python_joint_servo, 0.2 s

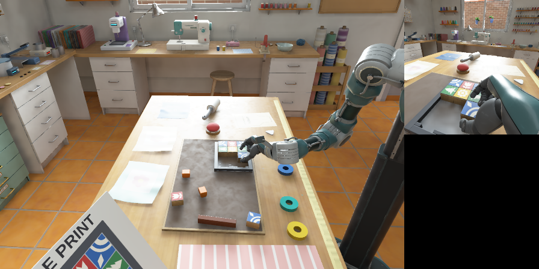R joints -20 10 22 119 -49 -102 124, 226 -507 56, 18 -63 -76, -79 -55 27, 30, tips 15 16 124, 15 78 126, 6 44 74, -10 40 66, -21 39 59. Torso joints 777. Base. Camera 1010 -97 702, -66 -52 -54, -61 79 -2
arm.servo_j([-0.357, 0.177, 0.386, 2.070, -0.849, -1.784, 2.161])
arm.gripper.move(0.030)
arm.move_thumb(0.015, 0.016, 0.124)
arm.move_index(0.015, 0.078, 0.126)
arm.move_middle(0.006, 0.044, 0.074)
arm.move_ring(-0.010, 0.040, 0.066)
arm.move_little(-0.021, 0.039, 0.059)
torso.move(0.777)
base.move(0.000, 0.000, 0.000)

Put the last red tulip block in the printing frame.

arm.servo_j([-0.274, 0.207, 0.381, 2.061, -0.833, -1.815, 2.105])
arm.move_ring(-0.010, 0.040, 0.065)
